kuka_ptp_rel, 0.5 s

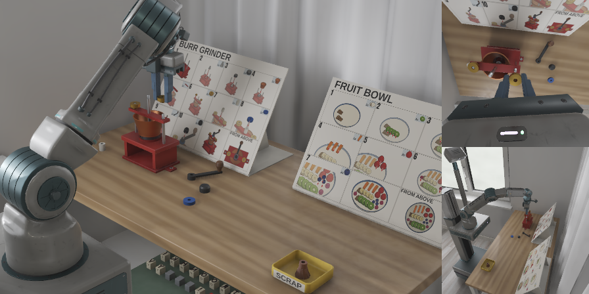R joints 3 48 54 74 -38 75 -142, 599 268 205, 1 1 -100, 20 -98 0, 25. Torso joints 496. Camera -546 -1069 858, 65 64 -41, 70 -71 1

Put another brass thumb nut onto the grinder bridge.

PTP_REL {A1 0.39, A2 2.26, A3 -0.22, A4 2.60, A5 -2.30, A6 -3.48, A7 1.69}
GRIP(16.9)
